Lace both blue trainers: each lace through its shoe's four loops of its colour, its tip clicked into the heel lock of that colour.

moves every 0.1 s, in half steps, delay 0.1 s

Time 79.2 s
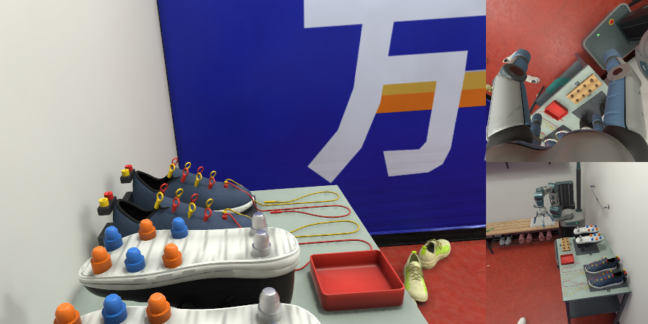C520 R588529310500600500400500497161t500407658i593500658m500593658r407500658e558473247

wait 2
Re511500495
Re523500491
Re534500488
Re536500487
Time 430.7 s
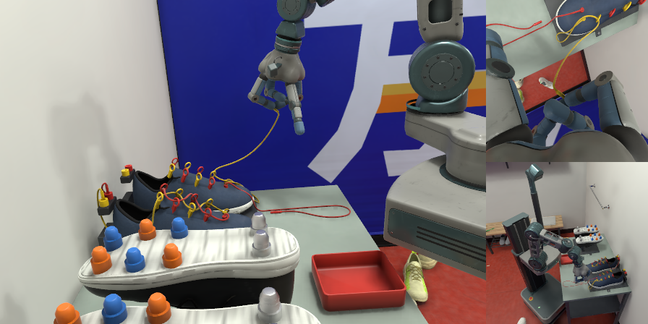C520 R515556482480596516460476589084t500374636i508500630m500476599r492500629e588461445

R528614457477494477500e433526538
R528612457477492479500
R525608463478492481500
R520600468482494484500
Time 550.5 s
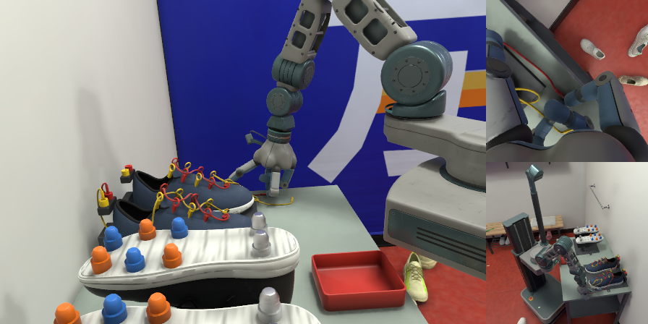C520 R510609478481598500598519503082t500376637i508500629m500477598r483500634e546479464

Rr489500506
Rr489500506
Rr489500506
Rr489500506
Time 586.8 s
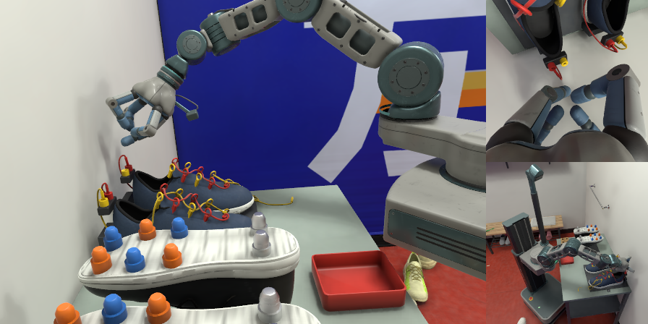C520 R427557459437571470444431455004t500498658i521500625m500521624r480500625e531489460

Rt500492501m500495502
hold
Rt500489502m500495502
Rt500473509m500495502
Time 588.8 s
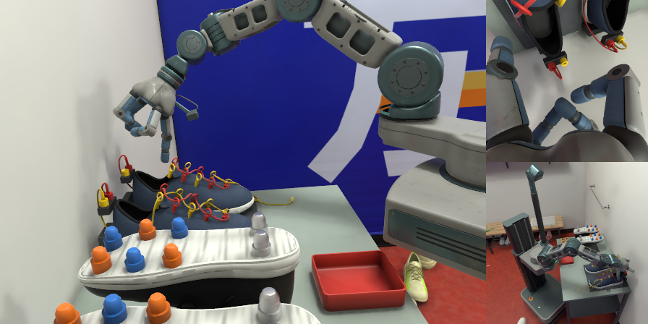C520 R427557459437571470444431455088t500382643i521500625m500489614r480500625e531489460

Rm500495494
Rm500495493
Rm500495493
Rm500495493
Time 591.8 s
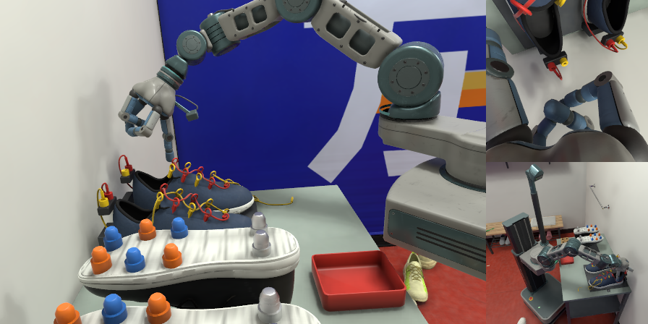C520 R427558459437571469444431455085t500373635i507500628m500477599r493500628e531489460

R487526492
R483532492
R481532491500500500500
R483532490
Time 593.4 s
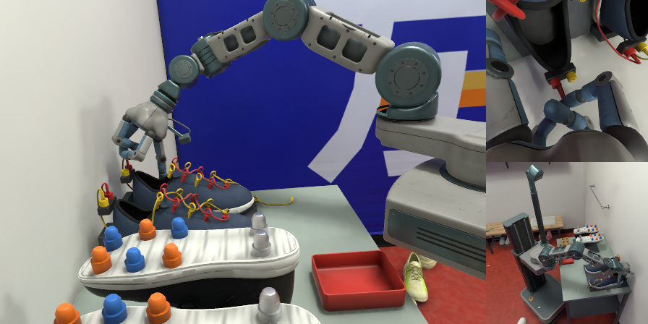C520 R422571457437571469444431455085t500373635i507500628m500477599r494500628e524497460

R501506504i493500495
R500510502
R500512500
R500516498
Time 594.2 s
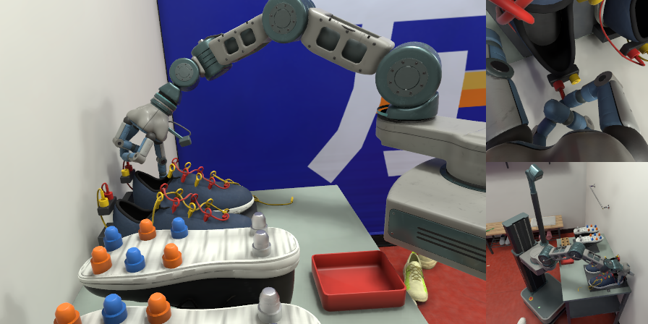C520 R422572458436571470444430455084t500373635i507500628m500477599r494500627e524498460

R500520500
hold
hold
R500512500
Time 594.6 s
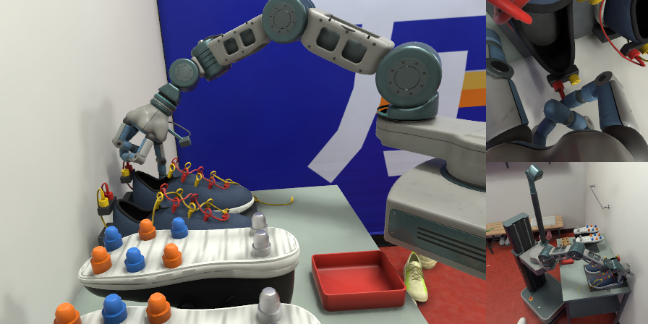C520 R421572457436571470444431455084t500373635i507500627m500477599r493500627e524499460

R502506500
R502496500
R502488500
R504484503
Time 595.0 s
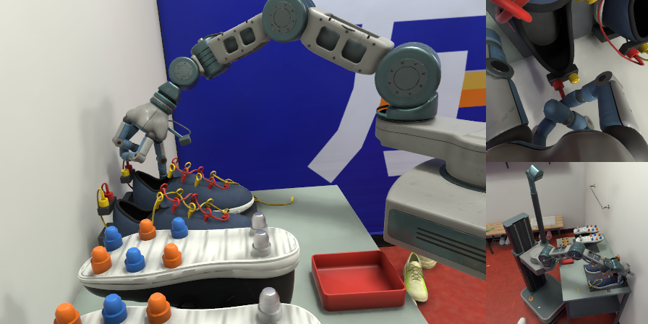C520 R422571458437571470443431455085t500373635i507500628m500477599r493500628e524498460

R504482503
R502488502
R500496500
hold
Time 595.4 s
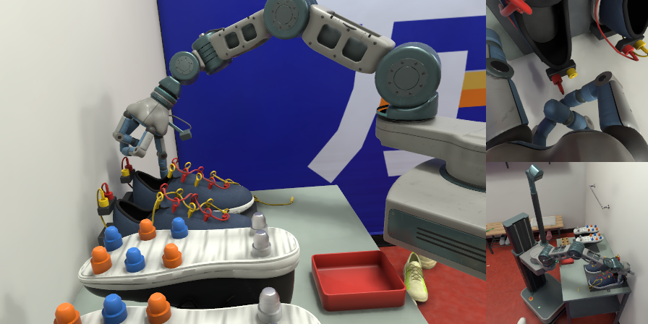C520 R422569458437571469444431455084t500373635i507500629m500477599r493500629e525497460

hold
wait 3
R506490501
R514480500
R524462501
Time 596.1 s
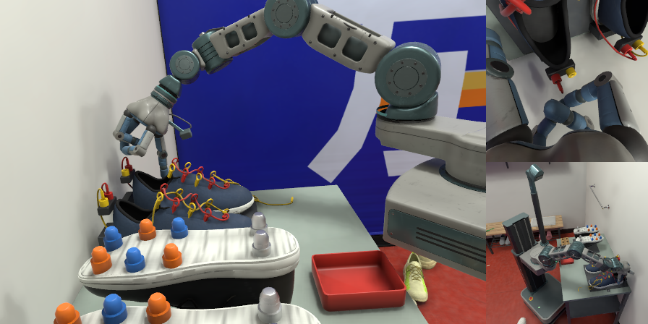C520 R423568458437571469444431455084t500373635i507500629m500477599r493500629e526496460

R532450500
R542446502500502498500
R552450501503510496500
R568468503503526490500
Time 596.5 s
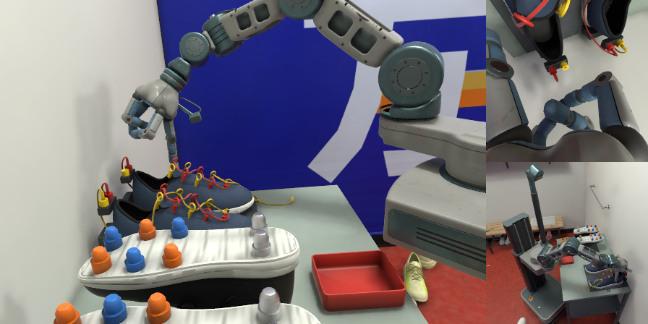C520 R430557458437572471442431456084t500373635i507500629m500477599r493500629e533488459

R589486502506540485500
R606504504507554479500
R618516506506566473500
R622522506502570470500e568456444
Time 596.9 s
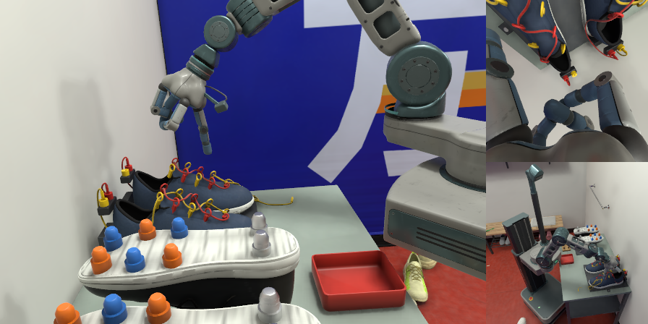C520 R450555460440579494424440476084t500373635i507500629m500477599r493500629e549472450

R620524506500570470500
R618528507496572471500
R614538505491572473500
R610548504487572474500
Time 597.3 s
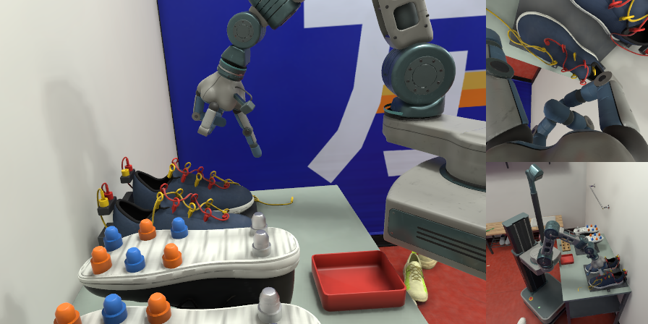C520 R476561462460590518412457520084t500373635i507500629m500477599r493500629e561464440

R610554504485572476500
R608558504483572478500
R607560502479572479500
R604560504476572485500
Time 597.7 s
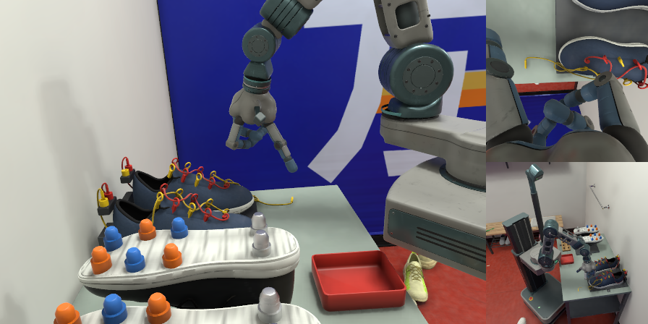C520 R501573463486597521430475567084t500373635i507500629m500477599r493500629e563463438

R598560505475570489500
R580562508473570492500
R557564512473570494500
R534566517474568499500
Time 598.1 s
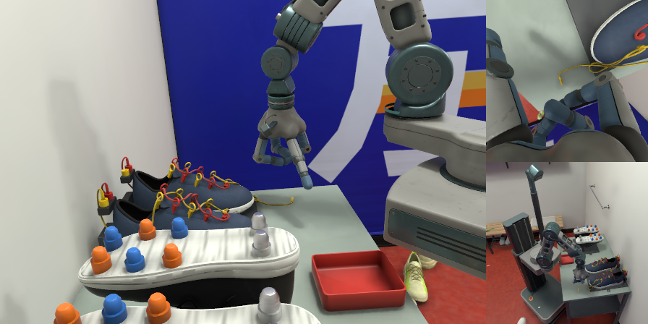C520 R520586464501600505473495596084t500373635i507500629m500477599r493500629e562464444

R520564517475564503500
R512550514481550504500
R507532509490532503500
R501514504496514503500
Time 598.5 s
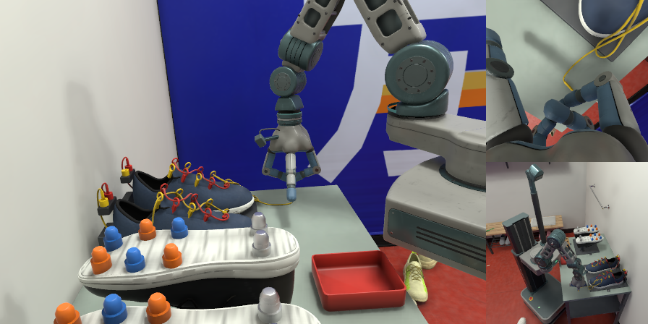C520 R524598467499599489514511598084t500373635i507500629m500477599r493500629e556470456

R500504500498504502500
hold
hold
Rt500518514i505500496m500510510r495500496
Rt500559531i514500496m500534523r486500496
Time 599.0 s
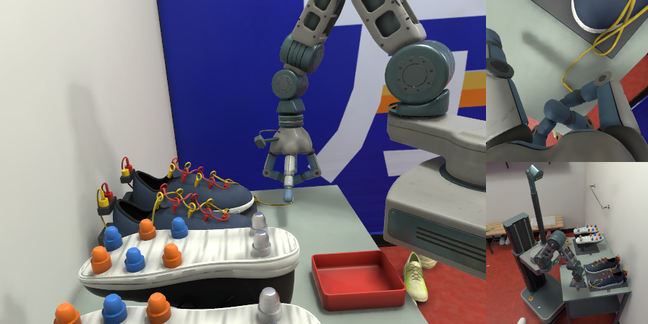C520 R524599467498599488518512598084t500373635i507500629m500477599r493500629e555471458

Rt500599527m500538523
Rt500603507m500530516
Rt500568494m500515506r495500499
Rt500532491m500506501
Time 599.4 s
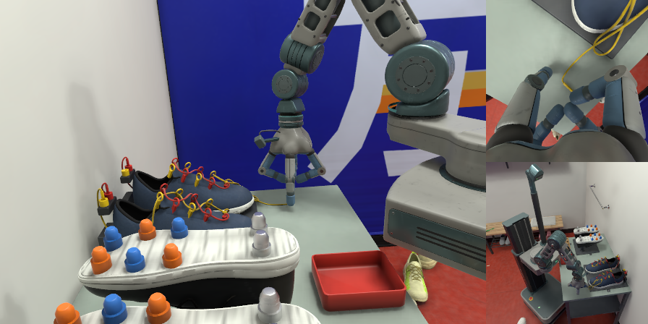C520 R524599467498599488518512598025t500467667i520500625m500511622r481500625e555471458

Rt500511495m500506501r499500500
hold
Rr501500500
Rt500492501m500495502
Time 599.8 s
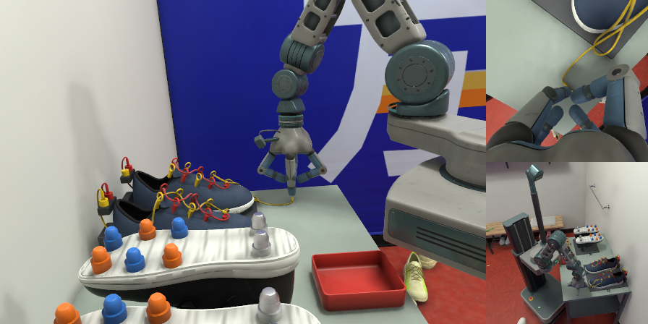C520 R524599467498599488518512598001t500499658i521500625m500519624r479500624e555471458

Rm500495502
Rt500491500m500495502
Rt500474509m500495502
Rt500473508m500495501
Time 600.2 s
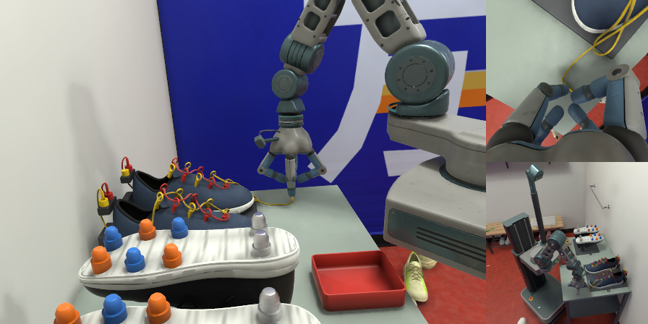C520 R524599467498599488518512598005t500492658i521500625m500515626r479500624e555471458

Rt500473507m500495501
Rt500472503m500494500
Rt500472501m500494499
Rt500472498m500493497
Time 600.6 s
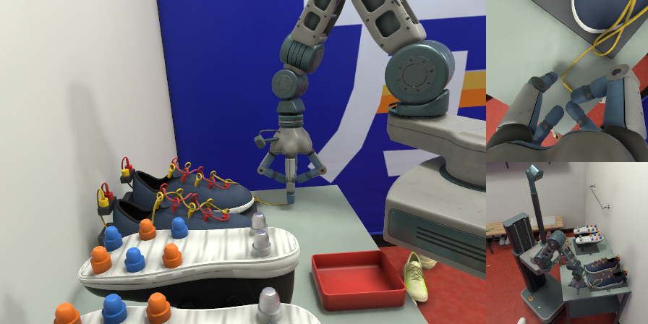C520 R524599467498599488518512598033t500458668i521500625m500510628r479500624e555471458

Rt500475496m500493496
Rt500476494m500493496
Rt500477493m500493495
Rt500478492m500493495
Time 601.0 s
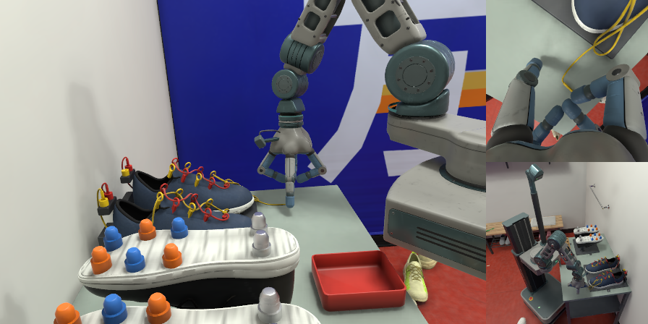C520 R524599467498599488518512598059t500423665i521500625m500501624r479500624e555471458

Rt500487494m500494500
Rt500488493m500494495
Rt500487492m500494494
Rt500481488m500494492
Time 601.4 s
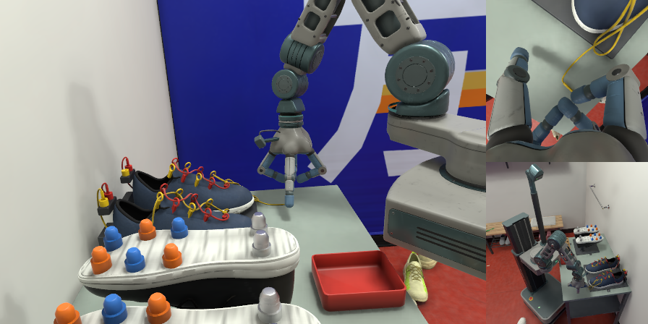C520 R524599467498599488518512598073t500402656i521500625m500494621r479500624e555471458

Rt500481487m500494493
Rt500484487m500494494
Rt500490490m500495494
Rm500495494
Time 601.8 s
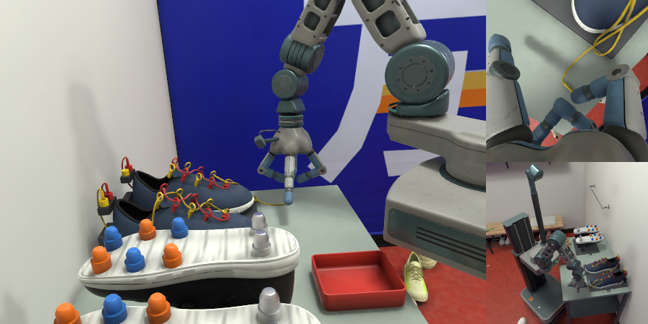C520 R524599467498599488518512598089t500379641i521500625m500487612r479500624e555471458

Rm500495494
Rm500495494
Rm500495493
Rt500495496m500495493
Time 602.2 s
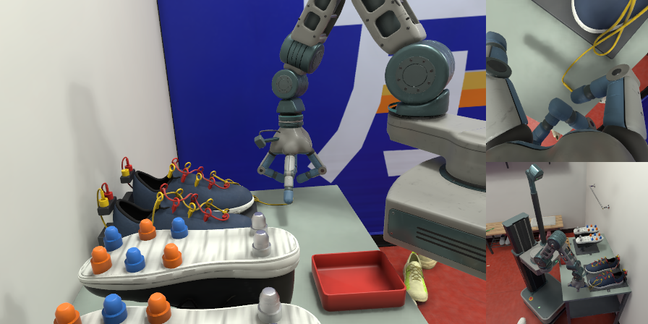C520 R524599467498599488518512598083t500379639i521500625m500481605r479500624e555471458

Rm500497495
hold
R499504496
R497510490
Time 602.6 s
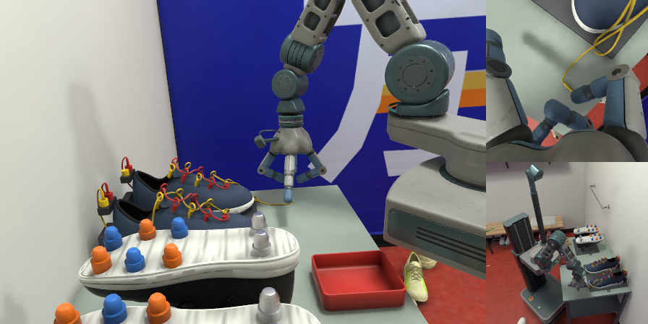C520 R524599467498599488518512598084t500374636i521500625m500477599r479500624e555471458

R496522481
R497530479
R496534485
R497534492
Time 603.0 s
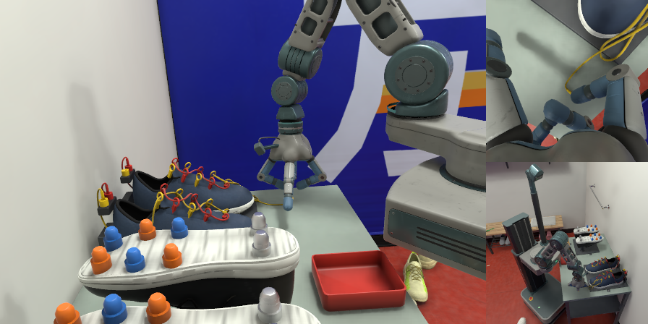C520 R523604464498599488518512598084t500374636i521500625m500477598r479500624e551473458

R499530496
R500524498
R500514500
R500508500
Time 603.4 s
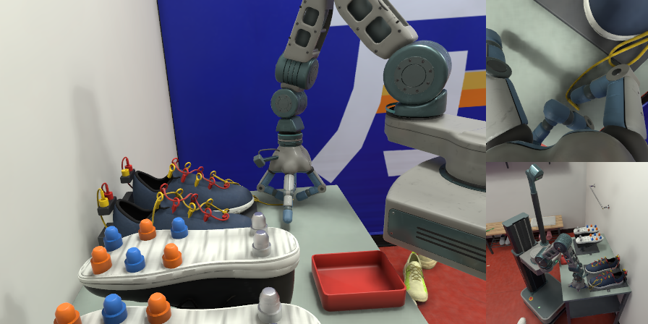C520 R523610463498599488518512598084t500374636i521500625m500477598r479500624e546477460

R500502500500502500500
hold
hold
hold
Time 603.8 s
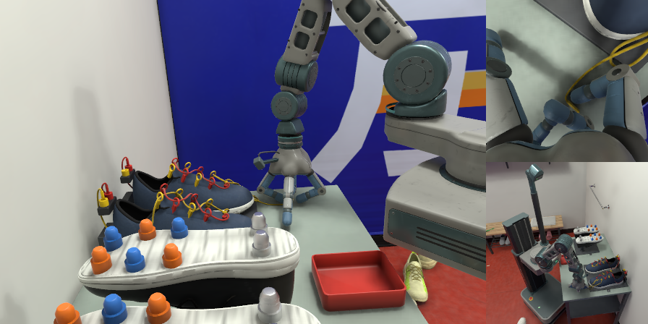C520 R523611463498599488519512597084t500374636i521500625m500477598r479500624e545478461

Ri495500502r505500502
hold
Ri495500502r505500502
Ri495500502r505500502
Ri495500502r505500502
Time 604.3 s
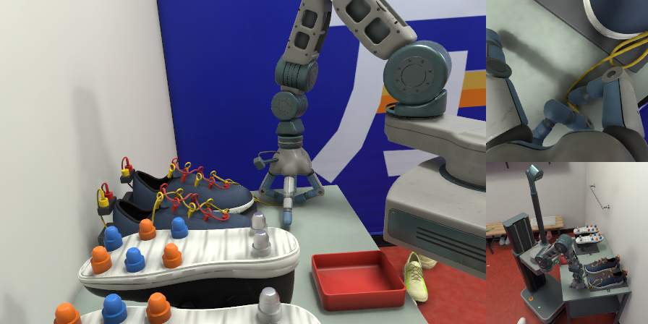C520 R523611463498599488519512597084t500374636i516500627m500477598r484500626e545478461

Ri495500501r505500501
Ri495500501r506500500
Ri495500501r506500499
Ri495500501r507500498
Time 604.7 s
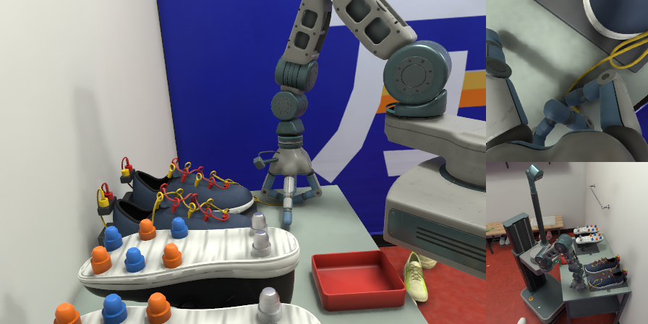C520 R523611463498599488519512597084t500374636i510500628m500477598r491500628e545478460

Ri494500500r507500497
Ri494500499r507500496
Rr507500494
R502504500500498500500
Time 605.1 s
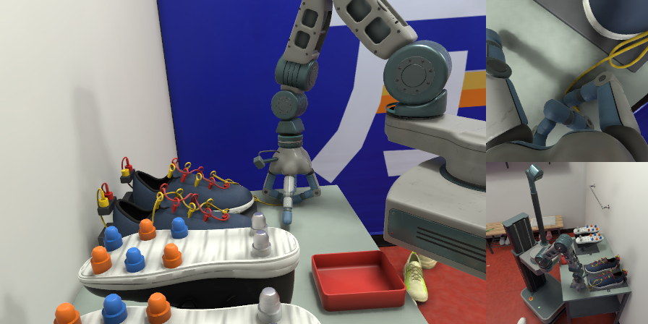C520 R523611463498599488519512597084t500374636i507500630m500477598r493500629e546478460

R502498500500488500500
R500490500498472498500
R496476501497450494500r508500493
R492462503497432492500
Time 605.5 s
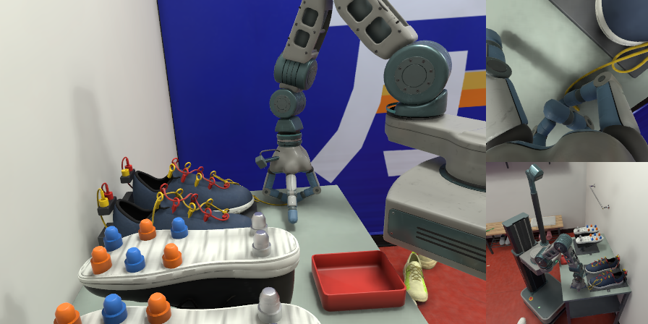C520 R523609463501599487505513599084t500374636i507500631m500477598r492500630e546477460

R477452505499420490500
R460446511501414490500
R444442515501412490500
R433440519504414488500
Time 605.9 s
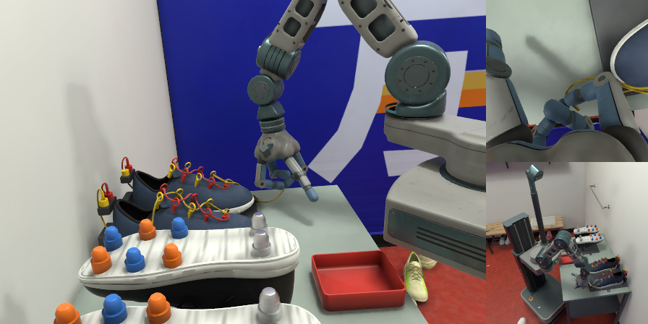C520 R517598465514599492449515585084t500374636i507500631m500477598r492500630e546475455

R427438521506414489500
R425440520507412491500
R423442520509412493500
R423446520511412495500
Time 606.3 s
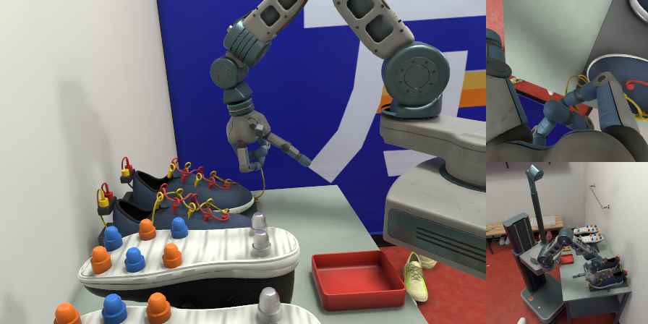C520 R502585469521597507409517537084t500374636i507500631m500477598r492500630e541475448

R421452520511414495500
R421456520512412498500
R419460520512412500500
R421466516512412502500
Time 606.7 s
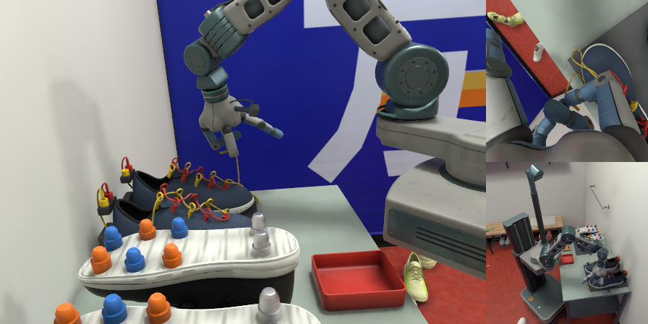C520 R486575474513596525405519476084t500374636i507500631m500477598r492500630e536476441

R428482511514412502500
R435498502514414504500
R451514490509424505500e518502504
R470526480507436507500
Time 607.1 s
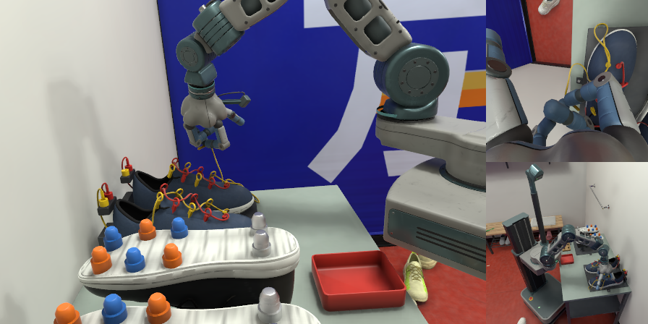C520 R470572475492594535437522426084t500374636i507500631m500477598r492500630e535476438

R495532473503458506500
R513530465501478504500
R521526464
R522522469
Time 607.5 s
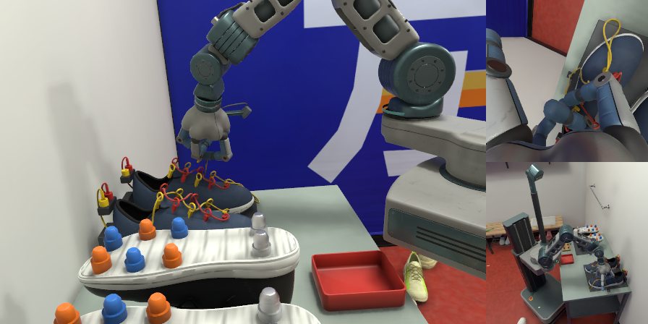C520 R470578469480592533458523412084t500374636i507500631m500477598r492500630e539476438

R517516476
R510510483
R505506493
hold
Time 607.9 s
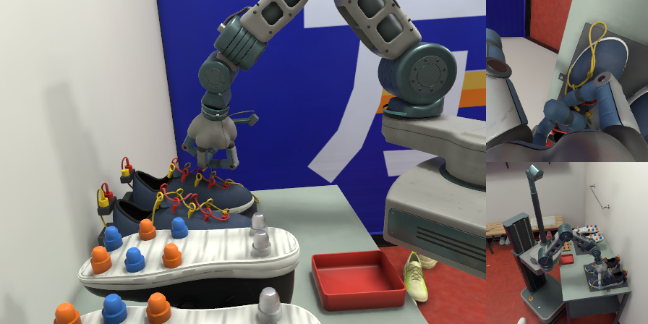C520 R473581464480592533458522412084t500374636i507500631m500477598r492500630e540475436

hold
hold
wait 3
R499502494500504500500i497500498r505500495
R498504488498508498500
